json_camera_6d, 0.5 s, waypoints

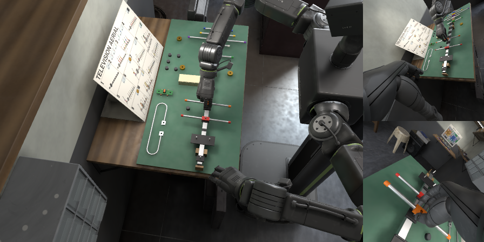R 107 -74 1234, 2 50 87, -16 86 -49, 11, tips 12 28 104, 20 52 105, 4 51 106, -9 36 47, -18 35 42. L 137 177 840, 3 50 87, 58 70 -42, 81, tips 13 10 103, 18 -89 104, 3 -90 105, -11 -90 102, -24 -88 86. Base. Camera 1122, -2 -50 -87
{"right": {"position": [0.107, -0.074, 1.234], "rotation": [0.987, 0.128, -0.101, -0.161, 0.856, -0.491], "gripper": 0.011, "thumb": [0.012, 0.028, 0.104], "index": [0.020, 0.052, 0.105], "middle": [0.004, 0.051, 0.106], "ring": [-0.009, 0.036, 0.047], "little": [-0.018, 0.035, 0.042]}, "left": {"position": [0.137, 0.177, 0.840], "rotation": [0.817, -0.510, 0.269, 0.576, 0.701, -0.421], "gripper": 0.081, "thumb": [0.013, 0.010, 0.103], "index": [0.018, -0.089, 0.104], "middle": [0.003, -0.090, 0.105], "ring": [-0.011, -0.090, 0.102], "little": [-0.024, -0.088, 0.086]}, "base": [0.000, 0.000, 0.000]}

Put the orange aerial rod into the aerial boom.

{"right": {"position": [0.107, -0.069, 1.240], "rotation": [0.991, 0.099, -0.087, -0.129, 0.861, -0.493], "gripper": 0.000, "thumb": [0.013, 0.046, 0.097], "index": [0.019, 0.044, 0.102], "middle": [0.005, 0.040, 0.100], "ring": [-0.009, 0.036, 0.046], "little": [-0.018, 0.034, 0.043]}, "left": {"position": [0.137, 0.177, 0.841], "rotation": [0.817, -0.509, 0.270, 0.576, 0.700, -0.422], "gripper": 0.081, "thumb": [0.013, 0.010, 0.103], "index": [0.018, -0.089, 0.104], "middle": [0.003, -0.090, 0.105], "ring": [-0.011, -0.090, 0.102], "little": [-0.024, -0.088, 0.086]}, "base": [0.000, 0.000, 0.000]}
